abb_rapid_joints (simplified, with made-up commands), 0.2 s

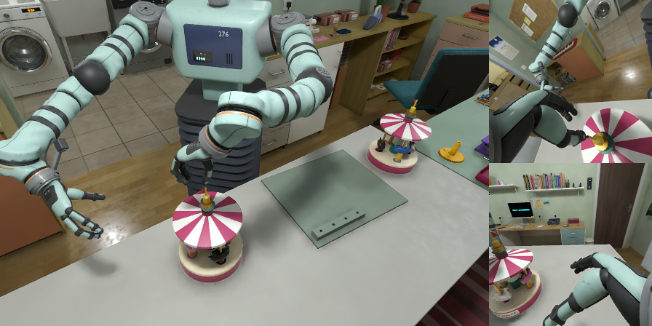R joints 75 25 -43 17 139 -80 1, 649 -120 195, -34 64 -69, 89 45 -3, 81, tips 13 -11 103, 18 89 104, 3 90 106. L joints 79 35 -48 56 132 -98 -26, 581 89 280, 0 1 -100, -1 100 1, 27, tips 13 -20 105, 20 -60 106, 5 -59 105. Torso joints 321. Base. Camera 1002 263 711, -75 -12 -65, -18 98 2
T_ROB_R: MoveAbsJ [74.6,24.6,-43.3,16.6,138.6,-80.1,0.5], v10, fine, tool0;
T_ROB_R: g_MoveTo 80.6;
T_ROB_R: Set_thumb [12.7,-10.6,103.2];
T_ROB_R: Set_index [17.8,89.1,104.3];
T_ROB_R: Set_middle [2.9,89.6,105.7];
T_ROB_L: MoveAbsJ [79.1,34.7,-48.2,56.2,131.9,-98.4,-25.5], v10, fine, tool0;
T_ROB_L: g_MoveTo 27.0;
T_ROB_L: Set_thumb [12.8,-19.7,104.8];
T_ROB_L: Set_index [20.3,-59.5,105.8];
T_ROB_L: Set_middle [5.2,-59.0,105.5];
Set_torso [320.8];
Set_base [0.0,0.0,0.0];

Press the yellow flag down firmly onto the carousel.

T_ROB_R: MoveAbsJ [74.5,24.7,-43.3,17.0,138.5,-80.0,0.7], v10, fine, tool0;
T_ROB_R: g_MoveTo 80.1;
T_ROB_R: Set_thumb [12.8,-10.7,103.5];
T_ROB_R: Set_index [17.8,89.0,104.3];
T_ROB_R: Set_middle [2.2,89.7,105.7];
T_ROB_L: MoveAbsJ [79.8,35.5,-48.0,57.1,132.8,-99.3,-24.2], v60, fine, tool0;
T_ROB_L: g_MoveTo 37.0;
T_ROB_L: Set_thumb [12.8,-12.2,104.8];
T_ROB_L: Set_index [20.3,-66.5,105.8];
T_ROB_L: Set_middle [5.2,-66.5,105.5];
